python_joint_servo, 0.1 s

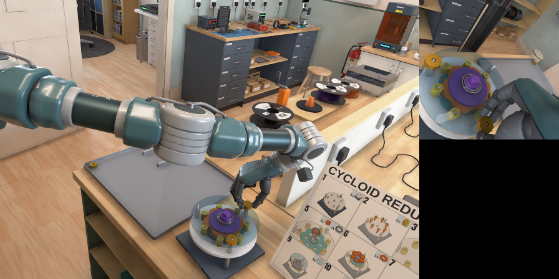R joints 80 52 -95 37 -64 109 34, 501 -462 120, -1 -1 -100, -66 75 0, 17, tips 15 30 124, 24 62 126, 6 63 125, -10 42 56, -22 41 51. Torso joints 774. Base. Camera -46 -775 659, 65 56 -51, 70 -70 12
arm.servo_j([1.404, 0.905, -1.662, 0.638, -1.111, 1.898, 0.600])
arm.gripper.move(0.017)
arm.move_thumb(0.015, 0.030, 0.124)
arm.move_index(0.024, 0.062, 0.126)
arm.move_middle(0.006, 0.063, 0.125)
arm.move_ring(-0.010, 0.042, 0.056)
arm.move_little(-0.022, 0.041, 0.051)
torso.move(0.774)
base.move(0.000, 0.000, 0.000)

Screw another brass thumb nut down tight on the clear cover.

arm.servo_j([1.397, 1.085, -1.654, 0.834, -0.902, 1.632, 1.083])
arm.gripper.move(0.002)
arm.move_thumb(0.019, 0.051, 0.117)
arm.move_index(0.022, 0.051, 0.122)
arm.move_middle(0.006, 0.055, 0.121)
arm.move_ring(-0.010, 0.042, 0.057)
arm.move_little(-0.021, 0.041, 0.052)
torso.move(0.772)
base.move(0.000, 0.000, 0.001)
